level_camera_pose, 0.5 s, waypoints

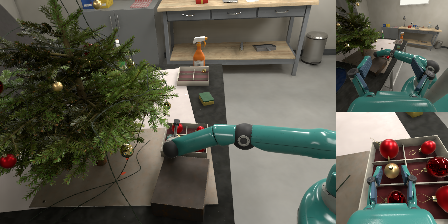R -21 853 968, 8 52 85, 99 7 -14, 48. L 313 391 329, -28 7 96, 96 5 28, 96. Camera 1690, -4 58 81, 100 8 0
R495713492508552585599507486048 L578598332472507596596505528096

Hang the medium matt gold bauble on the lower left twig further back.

R495714492508552585599507486048
